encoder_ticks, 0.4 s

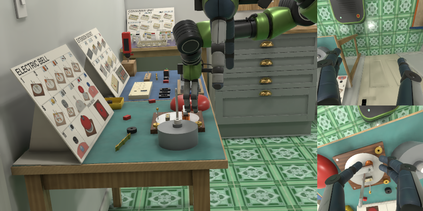R joints -12 1 85 -37 -102 -69, 445 -212 895, 0 0 -100, 20 98 0, 38, tips 0 -27 145, 12 28 147, -12 28 146. L joints 0 -4 128 -43 -110 -120, 411 290 1114, 0 0 -100, 17 98 0, 126, tips 0 75 145, 12 -74 147, -12 -74 147. Torso joints 809. Base. Camera 479 930 1255, 6 -95 -30, -100 -5 -6
1915,2061,3020,1627,891,1260,38,0,-27,145,12,28,147,-12,28,146,2045,2005,3509,1562,796,681,126,0,75,145,12,-74,147,-12,-74,147,809,0,0,2048

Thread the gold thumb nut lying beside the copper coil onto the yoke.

1884,2085,2985,1698,772,1456,28,0,-24,145,12,23,146,-12,24,146,2045,2005,3509,1563,796,681,126,0,75,145,12,-74,147,-12,-74,147,809,0,0,2048
